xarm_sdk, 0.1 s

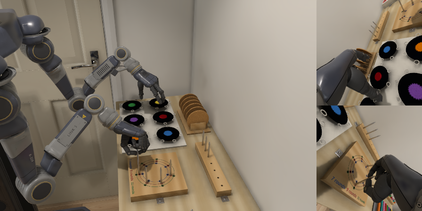R 427 -123 90, 9 -43 -90, 100 4 8, 0, tips 18 36 106, 19 53 108, 7 44 67, -10 41 59, -22 40 54. L 514 209 130, 19 -1 -98, -69 71 -14, 96, tips 15 12 123, 23 -106 124, 6 -106 125, -10 -40 66, -21 -39 60. Base. Camera 402 -830 704, 12 86 -50, 99 -15 -3
right.set_servo_cartesian([426.6, -122.9, 90.3, 174.7, 25.8, 90.1])
right.set_gripper_position(0)
right.move_thumb(17.8, 36.1, 106.2)
right.move_index(18.9, 53.2, 107.9)
right.move_middle(6.9, 44.0, 66.7)
right.move_ring(-9.8, 40.8, 59.5)
right.move_little(-21.6, 40.2, 53.9)
left.set_servo_cartesian([514.4, 208.7, 130.2, -171.6, 7.2, -134.4])
left.set_gripper_position(850)
left.move_thumb(15.1, 12.3, 123.0)
left.move_index(23.2, -105.6, 124.3)
left.move_middle(5.9, -106.2, 125.3)
left.move_ring(-10.0, -39.6, 66.4)
left.move_little(-20.9, -38.6, 59.9)
base.move(0.0, 0.0, 0.0)

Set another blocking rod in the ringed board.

right.set_servo_cartesian([426.5, -123.3, 87.8, 174.6, 25.8, 90.1])
right.move_thumb(17.4, 38.9, 105.1)
right.move_index(19.0, 50.5, 106.6)
right.move_middle(6.8, 44.0, 66.5)
right.move_ring(-10.0, 41.0, 60.0)
right.move_little(-21.2, 40.2, 53.9)
left.set_servo_cartesian([514.6, 208.7, 130.0, -171.6, 7.1, -134.4])
left.move_thumb(15.0, 12.0, 123.1)
left.move_index(23.1, -105.7, 124.2)
left.move_ring(-10.1, -39.3, 66.7)
left.move_little(-20.5, -38.6, 60.0)
